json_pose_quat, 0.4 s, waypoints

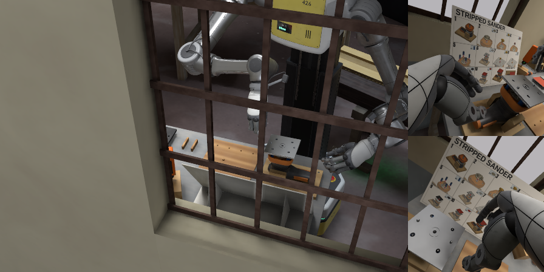R 564 118 210, -3 12 -99, 95 32 1, 47, tips 11 6 133, 17 92 133, 6 47 81, -10 43 71. L 495 344 147, 7 -82 -57, -100 -8 0, 27, tips 15 -29 134, 24 -72 136, 6 -72 135, -11 -73 131. Base. Camera 1701 728 1358, -59 -45 -67, -58 81 -4
{"right": {"position": [0.564, 0.118, 0.210], "rotation": [0.048, -0.583, -0.810, -0.040], "gripper": 0.047, "thumb": [0.011, 0.006, 0.133], "index": [0.017, 0.092, 0.133], "middle": [0.006, 0.047, 0.081], "ring": [-0.010, 0.043, 0.071]}, "left": {"position": [0.495, 0.344, 0.147], "rotation": [0.314, 0.651, -0.601, 0.341], "gripper": 0.027, "thumb": [0.015, -0.029, 0.134], "index": [0.024, -0.072, 0.136], "middle": [0.006, -0.072, 0.135], "ring": [-0.011, -0.073, 0.131]}, "base": [0.000, 0.000, 0.000]}

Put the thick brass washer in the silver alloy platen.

{"right": {"position": [0.599, 0.025, 0.195], "rotation": [0.037, -0.539, -0.841, -0.028], "gripper": 0.024, "thumb": [0.015, 0.023, 0.122], "index": [0.017, 0.075, 0.123], "middle": [0.007, 0.047, 0.081]}, "left": {"index": [0.024, -0.073, 0.135]}}
